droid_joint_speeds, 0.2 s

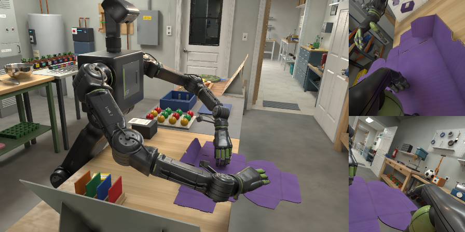R joints 55 35 -59 44 140 -53 -77, 629 -200 79, 14 58 -80, 61 59 53, 96, tips 15 -10 124, 21 104 125, 4 104 126, -13 104 122, -28 103 103. L joints 65 33 -88 84 89 -42 -31, 494 57 17, 0 -1 -100, -28 96 -1, 56, tips 16 -8 124, 21 -78 125, 4 -81 125, -12 -83 122, -27 -82 111. Torso joints 446. Base. Camera 594 -1028 617, -26 90 -34, 96 29 3

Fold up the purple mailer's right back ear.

[-0.08, -0.44, 0.18, -0.80, 0.00, -0.25, -0.50, 0.00, 0.000, 0.000, 0.000, 0.000, 0.000, 0.000, 0.000, 0.000, 0.000, 0.000, 0.000, 0.000, 0.000, 0.000, 0.000, 0.00, 0.00, 0.00, 0.00, 0.00, 0.00, 0.00, 0.41, 0.000, 0.000, 0.000, 0.000, 0.000, 0.000, 0.000, 0.000, 0.000, 0.000, 0.000, 0.000, 0.000, 0.000, 0.000, 0.000, 0.000, 0.000, 0.00]
